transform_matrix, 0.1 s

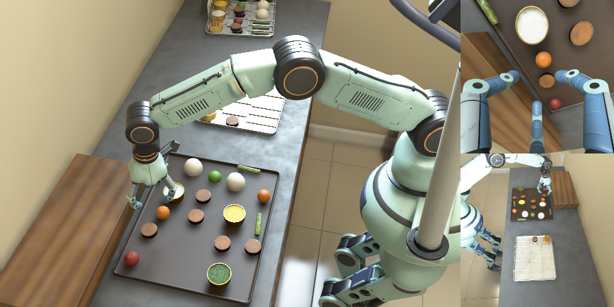R 565 333 105, 5 2 -100, -68 73 -2, 62, tips 0 -39 147, 34 19 146, -34 19 147. Base. Camera 55 933 1067, 29 -62 -73, -91 -42 -1
matrix: -0.730 -0.682 0.051 0.565 -0.682 0.731 0.024 0.333 -0.054 -0.018 -0.998 0.105; gripper: 0.062; thumb: 0.000 -0.039 0.147; index: 0.034 0.019 0.146; middle: -0.034 0.019 0.147
base: 0.000 0.000 0.000

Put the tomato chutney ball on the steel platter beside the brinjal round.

matrix: -0.742 -0.668 0.059 0.560 -0.668 0.744 0.025 0.385 -0.061 -0.021 -0.998 0.104; index: 0.033 0.019 0.146
